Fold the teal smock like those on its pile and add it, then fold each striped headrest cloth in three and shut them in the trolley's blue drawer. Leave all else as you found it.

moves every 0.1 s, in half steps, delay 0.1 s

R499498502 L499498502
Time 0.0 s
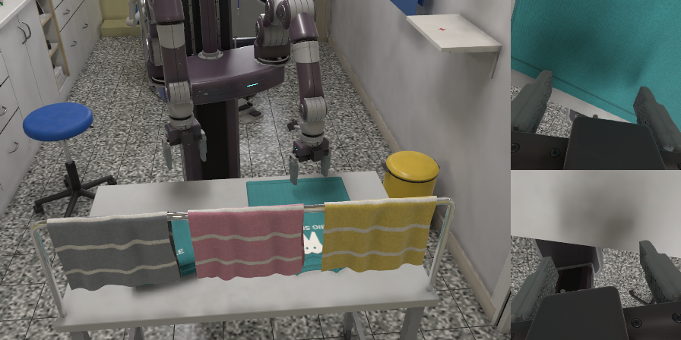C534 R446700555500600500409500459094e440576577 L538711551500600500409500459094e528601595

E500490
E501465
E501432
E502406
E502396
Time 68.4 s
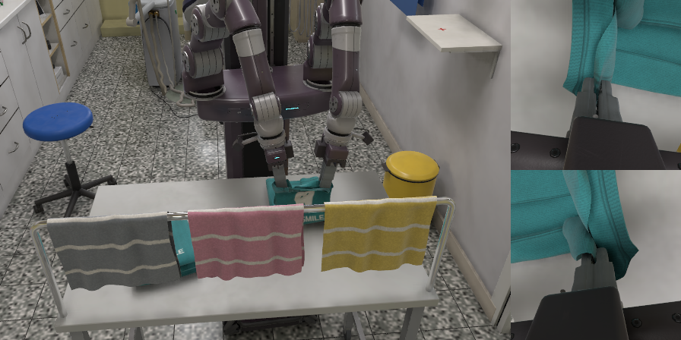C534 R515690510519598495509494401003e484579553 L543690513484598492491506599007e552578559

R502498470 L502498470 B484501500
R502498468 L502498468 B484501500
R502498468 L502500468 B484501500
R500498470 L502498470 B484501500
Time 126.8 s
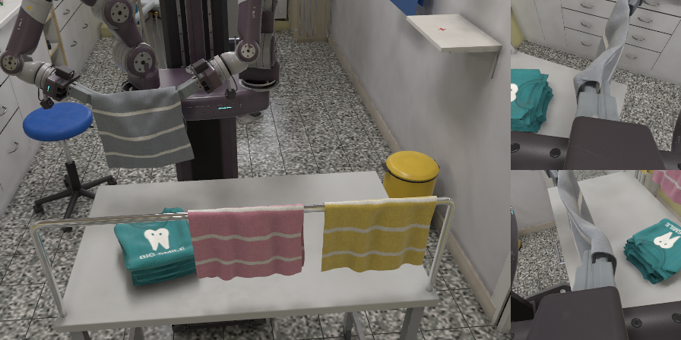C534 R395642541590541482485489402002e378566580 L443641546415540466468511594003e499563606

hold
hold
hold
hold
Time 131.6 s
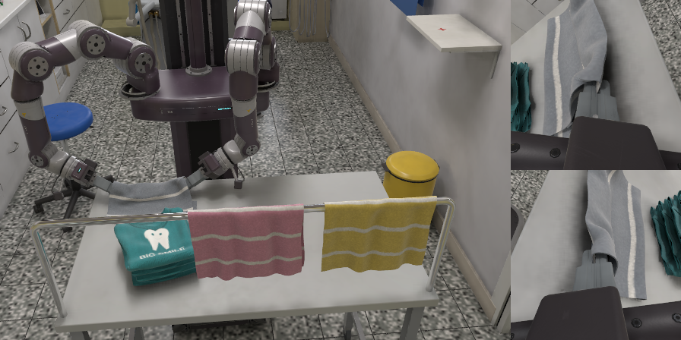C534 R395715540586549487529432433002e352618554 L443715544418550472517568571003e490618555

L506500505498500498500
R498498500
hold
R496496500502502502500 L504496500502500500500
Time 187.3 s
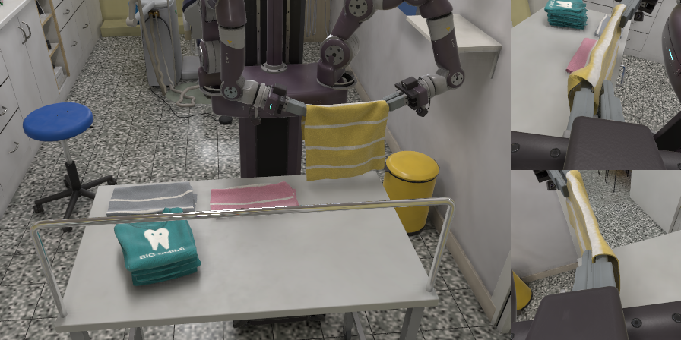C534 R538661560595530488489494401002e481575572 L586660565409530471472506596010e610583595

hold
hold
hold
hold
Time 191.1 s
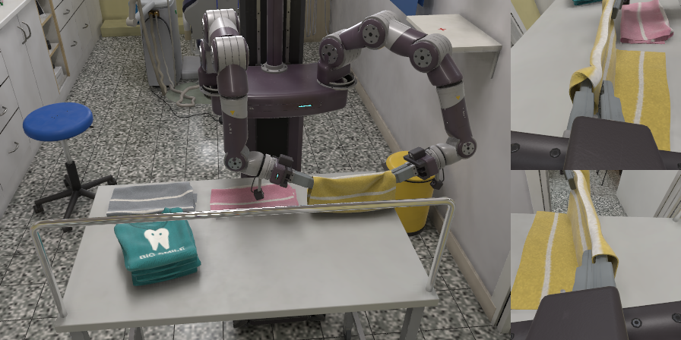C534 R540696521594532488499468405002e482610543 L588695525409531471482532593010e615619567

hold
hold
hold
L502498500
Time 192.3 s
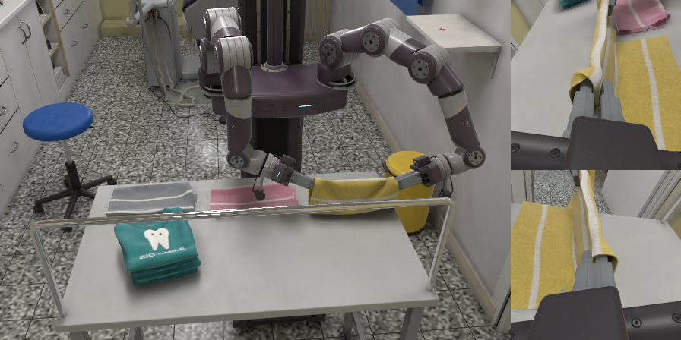C534 R541699521592532478496453412002e484612544 L589698520407532481499547588010e614627562

R495516516481494508500 L503516516483506492500
R494512524485496507500 L502512524487504493500
R495510532489496507500 L501508532488504495500
R497510538489496507500 L503506536488504495500
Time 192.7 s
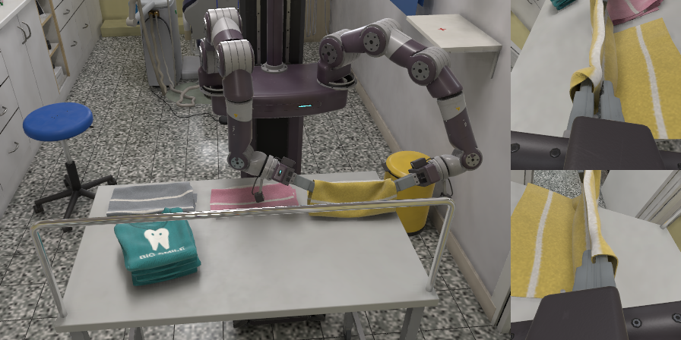C534 R541702524591534478502442418002e485614545 L589702524408534481504557582010e615627564

R497512540489496509500 L505508539489504491500
R497510540491496509500 L503510538489504487500
R495512538491498511500 L503512538491504487500
R495514536491498513500 L503512536493504487500
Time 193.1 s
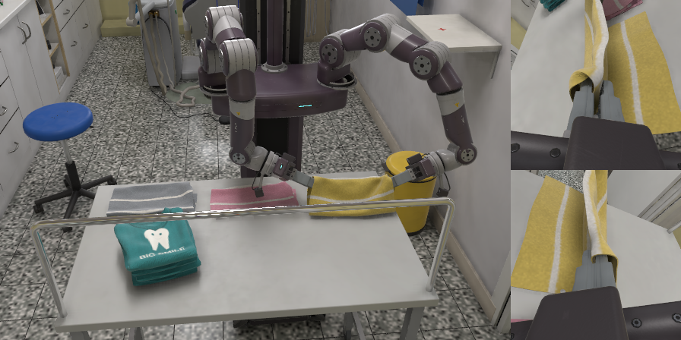C534 R541705533590539478509436424002e488613548 L590705533410539480510564576010e616623568

R495516532493496513500 L503512532491506487500
R496518528493496515500 L504514526491506485500
R496518522493496515500 L502516522491504485500
R496518522493496515500 L502516518491504483500
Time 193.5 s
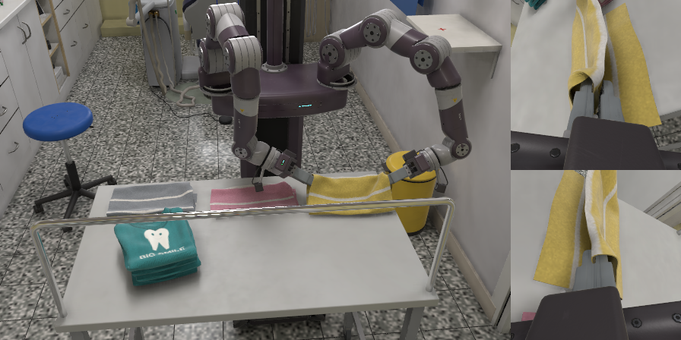C534 R542708539586546478517433428002e491613550 L590708538413545481519567572010e617621570

R494520520493496515500 L502518518491506483500
R494520518493496515500 L503518516491506485500
R495520514493496515500 L503518514491504485500
R495516512493496515500 L503514510491504485500
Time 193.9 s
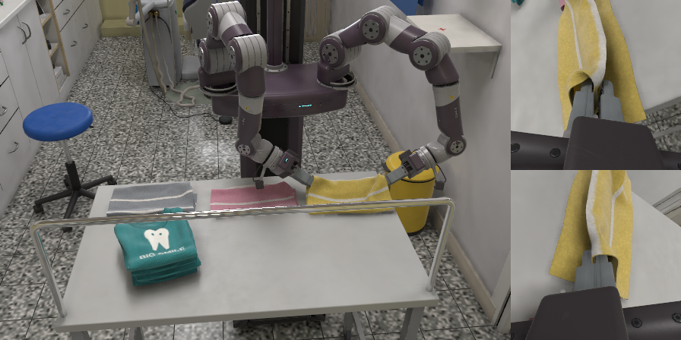C534 R542712542582552478525431432002e494613552 L590712541417552481527569568010e616620572

R493508507495496510500 L503506506
hold
hold
hold
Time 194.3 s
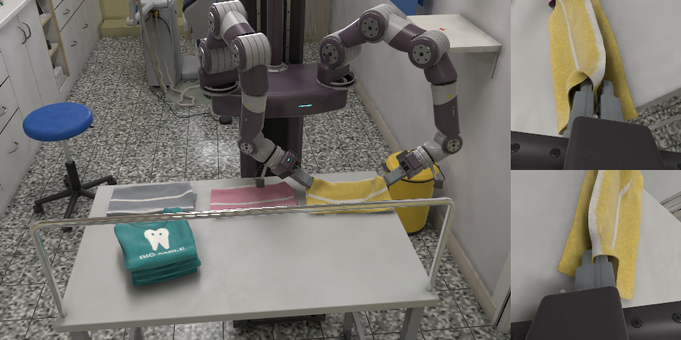C534 R541714543580556479530431434002e495613553 L590713542419555481531569565010e616619572

R498496498500502502518 L502496496500500498514
R498494496 L501492494500500498510
R498494496
L498496500
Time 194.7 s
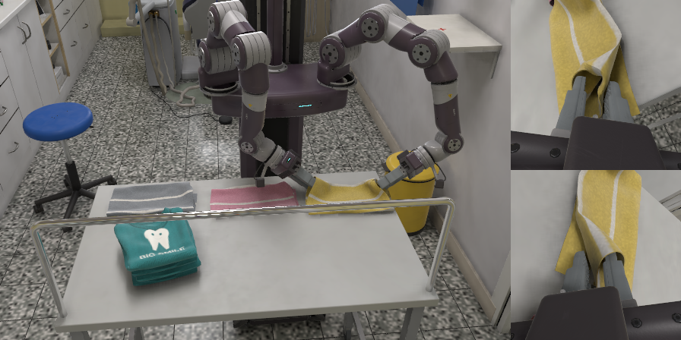C534 R541713542580556478530431434020e495612553 L590713541419556481532569565020e615618572

R492496503 L504496500
R483496507 L514496503
R473496508 L524494506
R465494509 L534492507
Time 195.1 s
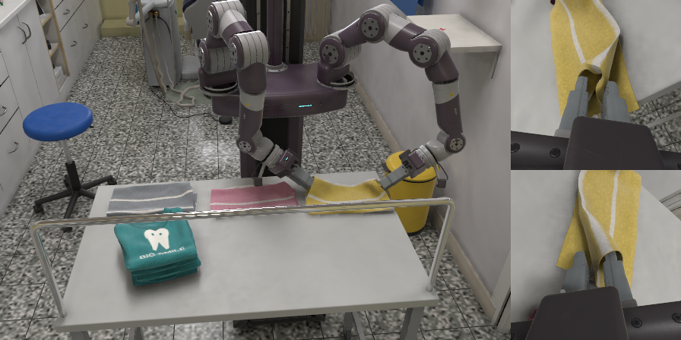C534 R538713543580556478530431434020e493611552 L593712542419556481532569565020e617618573

R459490509 L538492505
R457486506500500500506 L538488505500500500506
R458474500 L540472499
R460462499 L536462497
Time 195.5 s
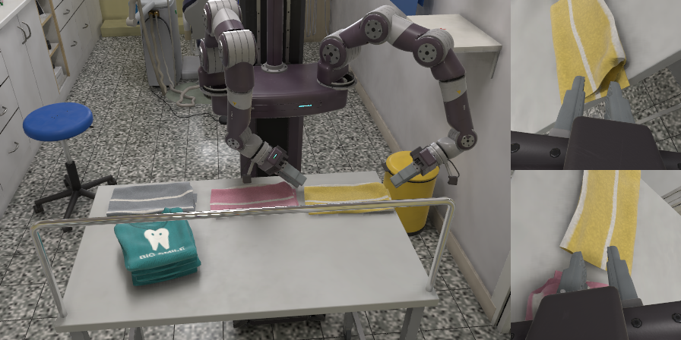C534 R530709543579556478530431434026e484608551 L602709542419556481532569565026e620618575

R474472500 L522470498
hold
hold
R500498500
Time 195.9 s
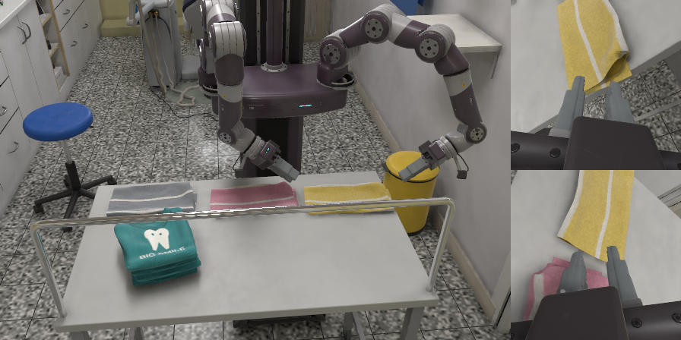C534 R526706543579557478530431434026e480604552 L605705542419556481532569565026e621616576

hold
hold
hold
B497501500
B488502500
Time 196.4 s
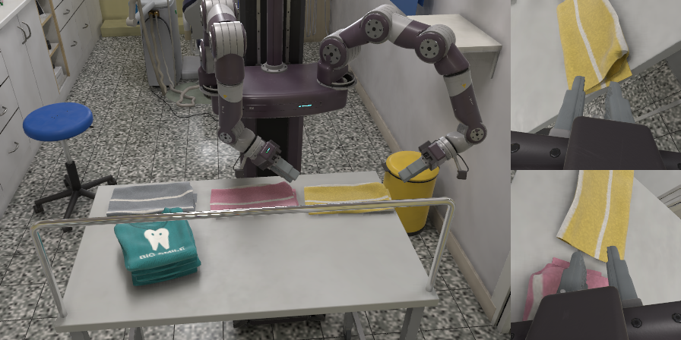C534 R527706543579556478530431434026e480604552 L605706542419556481532569566026e621616576

B475504500
B462506499
L499494510 B452508499
B444509500
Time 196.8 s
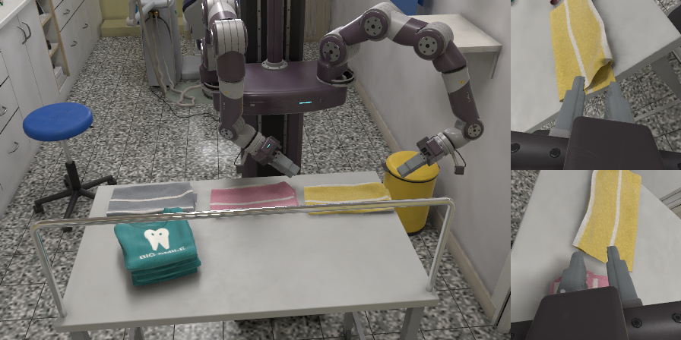C534 R527706558579556478530431434026e481604567 L606705557419556481532569565026e622616591

B439510500
B437510499
B438510499
B442509499
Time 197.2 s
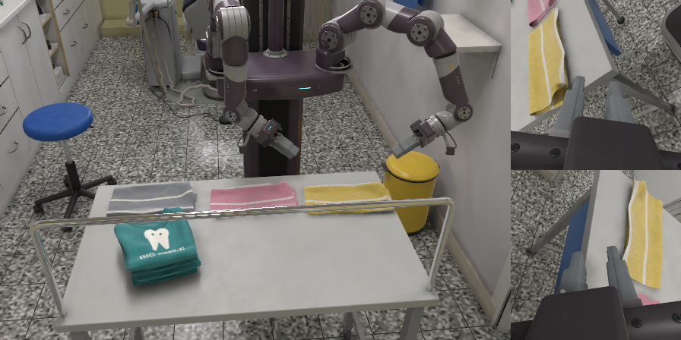C534 R529706582579557478530431434026e483604594 L607705581419556481532569565026e623616617

B450508499
B459507500
B471505500
B484502500
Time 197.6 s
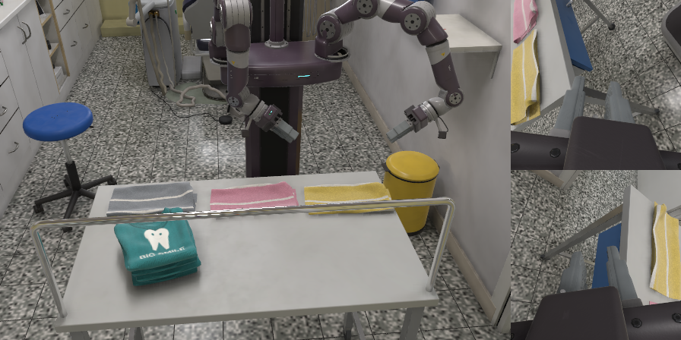C534 R530706603579556477530431434026e484604612 L609705601419556481532569565026e625616635

hold
hold
hold
hold
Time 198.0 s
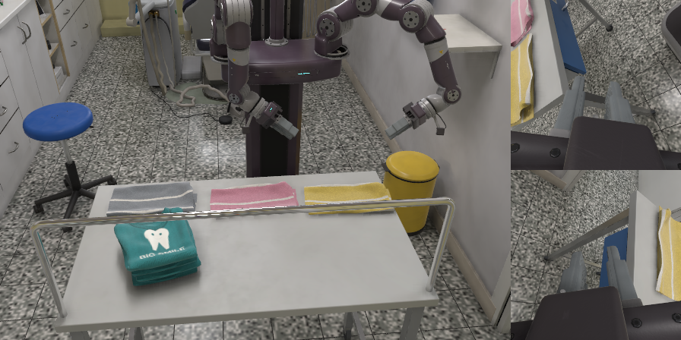C534 R530706604579556477530431434026e484604613 L608706603419556481532568565026e624616637

hold
hold
hold
hold
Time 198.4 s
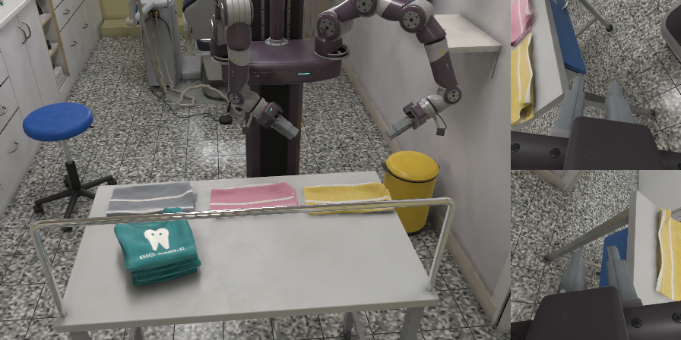C534 R530706604579556477530431434026e484604613 L609705603419556481532569565026e625616637

R492500499502504502500 L498496500504490500500
R486502499502508506500 L496494498510478499503
R480502498501510508500 L494490496512472499500
R476504496503510508500 L494488496512474499500
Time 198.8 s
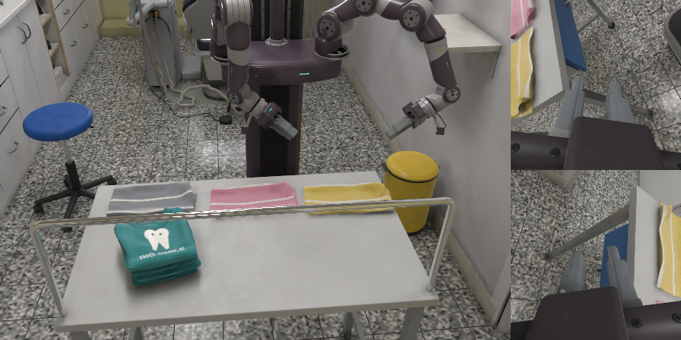C534 R528706604576560474529433432026e484603614 L608705602422557474523565573029e624613638

R475504492503510508500 L495488494510474499500
R475506492503510508500 L495488492510474499500
R471506492501512508500 L495488492512474499500
R469506491502512506500 L495486492512474499503
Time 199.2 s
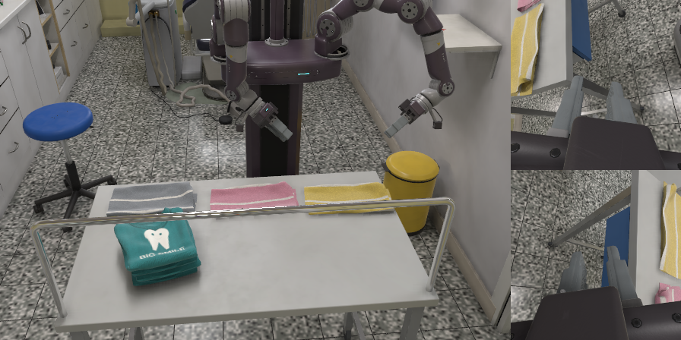C534 R523708602571564471528436428026e482602615 L608703601428560465510559580029e622608640

R467506491504510506500 L495486492512474499500
R467508491503510508500 L493486489512474499500
R467508491501510508500 L493486489510474497500
R467508489501510508500 L493486489510474497500
